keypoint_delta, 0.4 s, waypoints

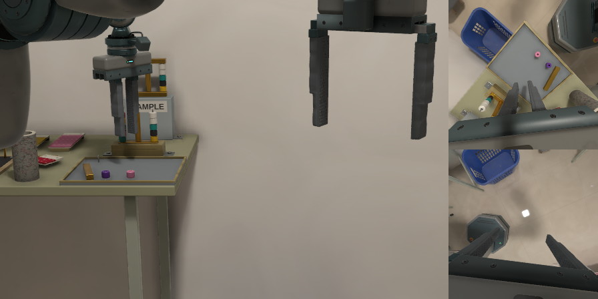R 181 207 947, 0 100 0, 80 0 -60, 128. L -223 356 1608, 0 100 1, -67 0 -74, 26. Camera 1244, -1 25 97, 100 2 0

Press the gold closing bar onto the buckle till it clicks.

R500500500 L434530450487499515511500479
